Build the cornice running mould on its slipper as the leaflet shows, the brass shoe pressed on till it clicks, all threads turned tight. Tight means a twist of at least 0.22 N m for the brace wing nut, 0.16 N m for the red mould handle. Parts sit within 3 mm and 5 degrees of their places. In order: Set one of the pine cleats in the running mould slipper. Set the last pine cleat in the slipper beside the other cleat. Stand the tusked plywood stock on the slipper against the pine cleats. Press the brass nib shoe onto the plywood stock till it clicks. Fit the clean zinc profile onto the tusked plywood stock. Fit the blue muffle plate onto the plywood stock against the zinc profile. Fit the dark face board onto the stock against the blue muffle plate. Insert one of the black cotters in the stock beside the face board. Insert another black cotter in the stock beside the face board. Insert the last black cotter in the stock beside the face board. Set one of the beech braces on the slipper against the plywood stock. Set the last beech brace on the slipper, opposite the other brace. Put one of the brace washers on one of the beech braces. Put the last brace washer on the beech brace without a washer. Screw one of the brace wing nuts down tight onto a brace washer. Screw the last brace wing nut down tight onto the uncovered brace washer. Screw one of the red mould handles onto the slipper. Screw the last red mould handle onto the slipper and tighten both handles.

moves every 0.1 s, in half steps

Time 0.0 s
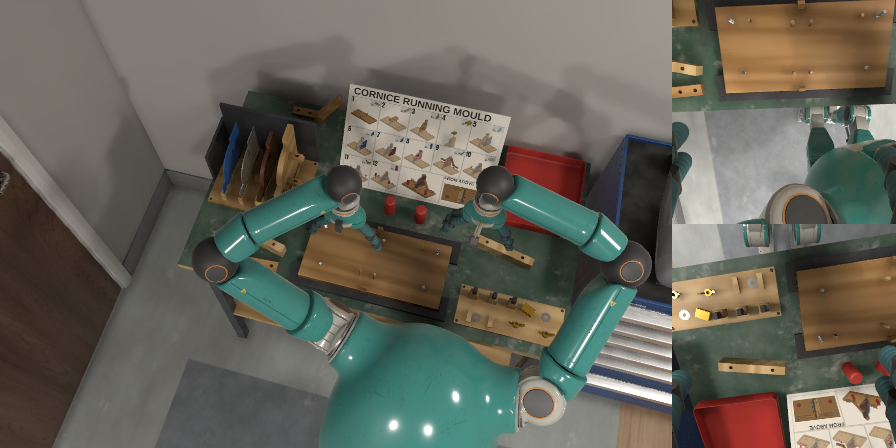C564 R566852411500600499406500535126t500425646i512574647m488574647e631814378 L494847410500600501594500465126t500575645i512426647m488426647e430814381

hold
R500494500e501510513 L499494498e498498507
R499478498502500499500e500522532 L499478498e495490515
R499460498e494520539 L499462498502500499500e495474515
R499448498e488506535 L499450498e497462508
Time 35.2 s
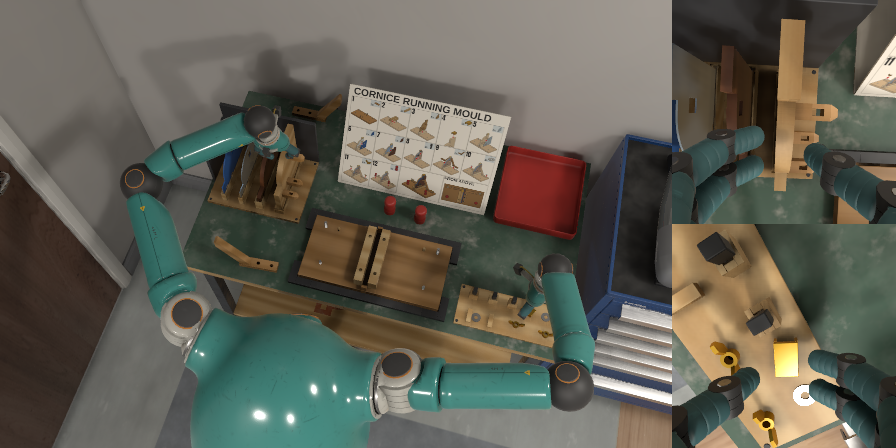C564 R608916393499600500566501575034t500474646i512525647m488525646e600832322 L451879484507596525596500474027t500523645i512478647m488478647e380834436

hold
hold
hold
L503514503
L505528507
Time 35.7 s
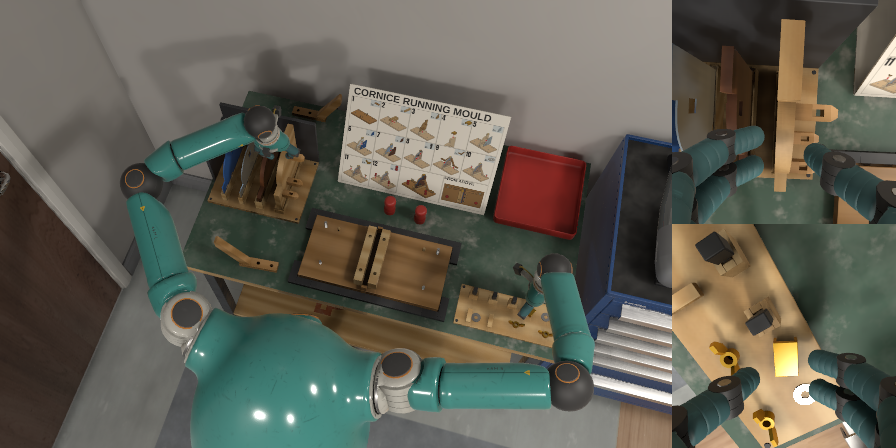C564 R608916393500600500567501574034t500474646i512525647m488525646e600832322 L451880484507596525596500474027t500523645i512478647m488478647e380834436

L504538509
L504536509501498502500
L503530507
L502522506500500500500
L500512504
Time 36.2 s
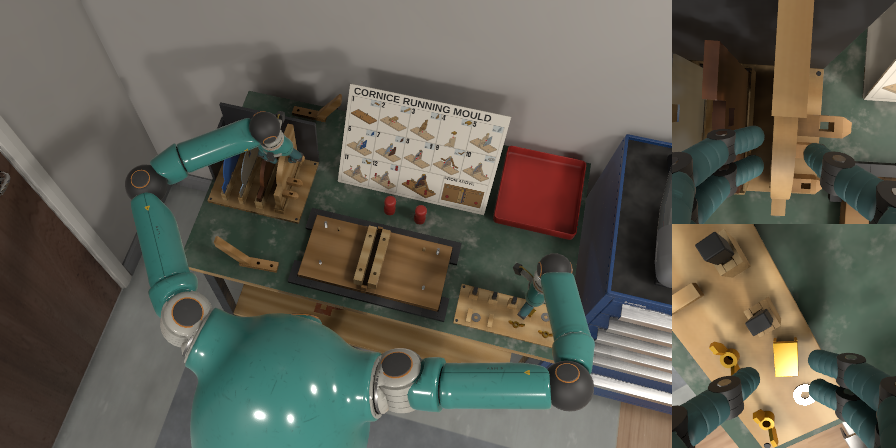C564 R608916393499600500567501574034t500474646i512525647m488525646e600832322 L452888486506597525597500474027t500523645i512478647m488478647e381838438

hold
hold
hold
Lt500495500i500505500m500505500
hold
Lt500495500i500505500m500505500
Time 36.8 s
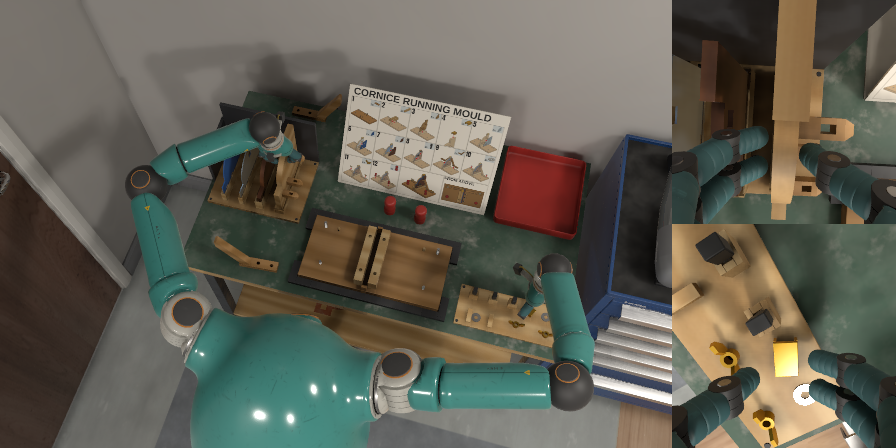C564 R608916393500600500567501574034t500474646i512525647m488525646e600832322 L452889486507597525597500474020t500519645i512482647m488482647e381838438

Lt500495500i500505500m500505500
Lt500495500i500505500m500505500
Lt500495500i500505500m500505500
Lt500499500i500505500m500502500
Lt500495498i500503499m500504499
Lt500486493i500510495m500511495
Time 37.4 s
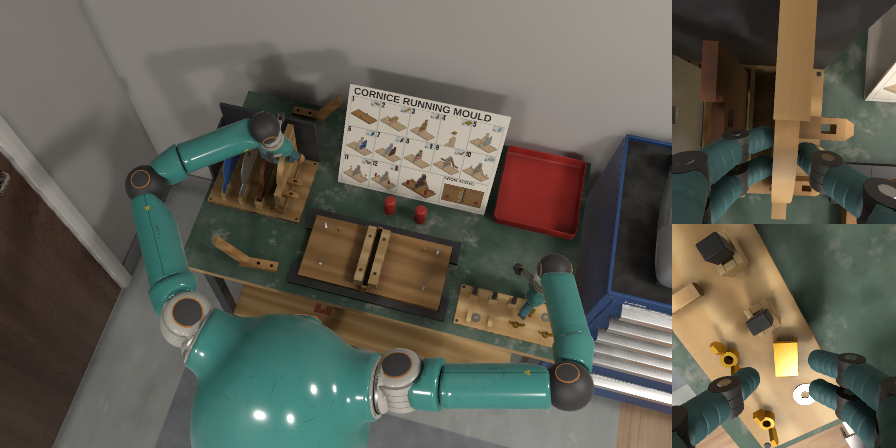C564 R608916393500600500567501574034t500474646i512525647m488525646e600832322 L452889486507597525597500474011t500515646i512486647m488486647e381838438

Lt500477488i500516492m500517492
Lt500476487i500518491m500518491
Lt500477488i500517492m500518492
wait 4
L502498499
hold
hold
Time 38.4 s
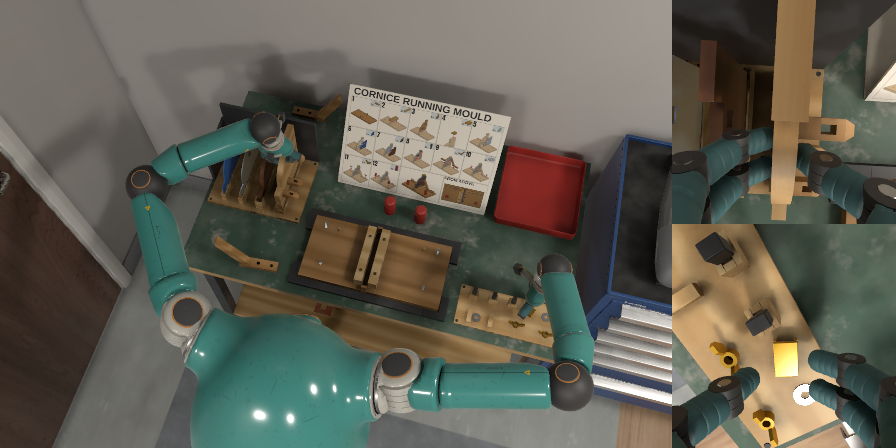C564 R608916393500600500567501574034t500474646i512525647m488525646e600832322 L452889486506597525597500474009t500513645i512487646m488487646e381838438

hold
L500488500
L500478500
L500466500
L499458498
